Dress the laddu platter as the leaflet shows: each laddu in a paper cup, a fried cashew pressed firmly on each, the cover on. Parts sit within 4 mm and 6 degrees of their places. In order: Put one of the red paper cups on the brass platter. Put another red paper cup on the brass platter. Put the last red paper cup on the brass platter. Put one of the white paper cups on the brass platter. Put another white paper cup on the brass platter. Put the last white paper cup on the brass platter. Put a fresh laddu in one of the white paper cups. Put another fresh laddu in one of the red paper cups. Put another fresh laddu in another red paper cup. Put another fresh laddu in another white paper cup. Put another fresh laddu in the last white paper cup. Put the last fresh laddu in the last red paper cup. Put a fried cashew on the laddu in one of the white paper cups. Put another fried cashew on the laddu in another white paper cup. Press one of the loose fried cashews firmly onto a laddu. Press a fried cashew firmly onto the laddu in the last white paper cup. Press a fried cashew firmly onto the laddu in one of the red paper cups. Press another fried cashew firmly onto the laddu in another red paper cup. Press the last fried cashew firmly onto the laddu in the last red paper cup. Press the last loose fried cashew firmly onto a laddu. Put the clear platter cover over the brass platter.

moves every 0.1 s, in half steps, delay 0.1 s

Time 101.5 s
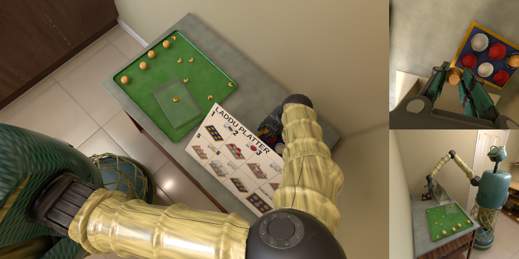C573 R585706308499600501571501430032e534574228

R581504428498516499500e514522465
R581508428500512497500e515526466
R579512432500508497500e518532469
R567518440498504499500e520532477
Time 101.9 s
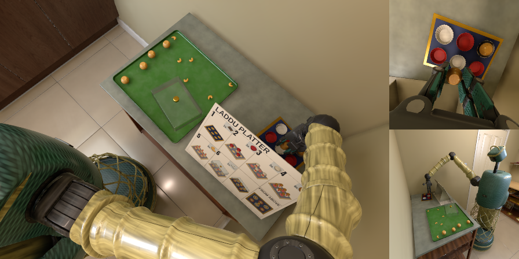C573 R603707292499600500563501422032e537579219

R548526456e520530487
R528530476e515524496
R510524493e509514502
R497514500e505508504
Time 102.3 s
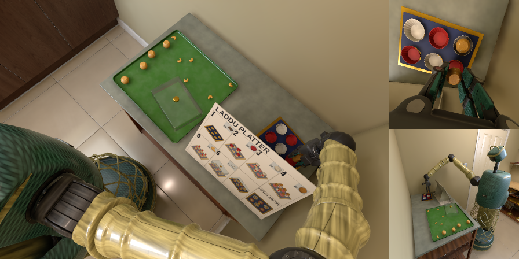C573 R614713282499600500561501421032e541586215

R492504504
R490498503
hold
hold
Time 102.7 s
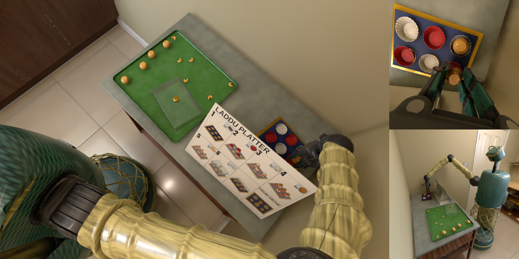C573 R615716282499600500561500421032e541585216

hold
hold
hold
R498500503
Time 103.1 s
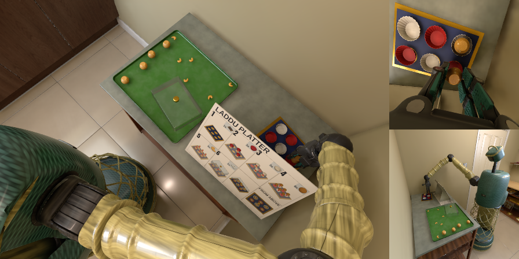C573 R614715282500600500561500421032e540584217

R498502503
hold
hold
hold
